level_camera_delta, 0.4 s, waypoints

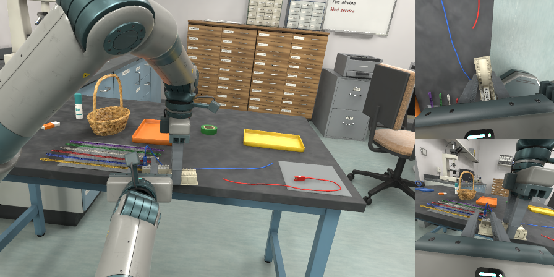R -130 363 723, -12 9 99, 99 0 12, 34. L -51 403 746, 0 100 0, 13 0 -99, 38. Camera 1241, 3 37 93, 100 -8 0

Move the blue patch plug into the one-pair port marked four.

R499502517500500500500 L500502500500500500462
